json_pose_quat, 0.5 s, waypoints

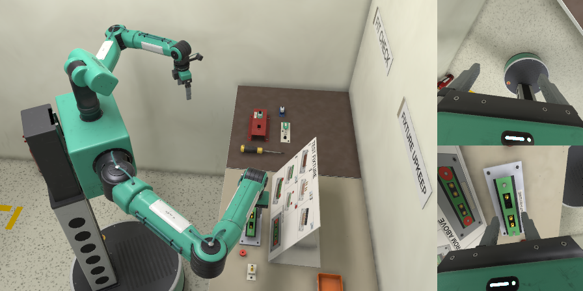R 515 -367 83, -1 0 -100, -87 50 1, 41. L 484 291 228, 0 0 -100, 0 -100 0, 110. Base. Camera 41 -1209 1437, 26 65 -71, 92 -39 -2
{"right": {"position": [0.515, -0.367, 0.083], "rotation": [0.005, 0.502, -0.865, -0.004], "gripper": 0.041}, "left": {"position": [0.484, 0.291, 0.228], "rotation": [0.000, 1.000, 0.000, -0.001], "gripper": 0.110}, "base": [0.000, 0.000, 0.000]}

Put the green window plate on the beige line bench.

{"right": {"position": [0.514, -0.369, 0.049]}, "left": {"position": [0.485, 0.291, 0.228]}}
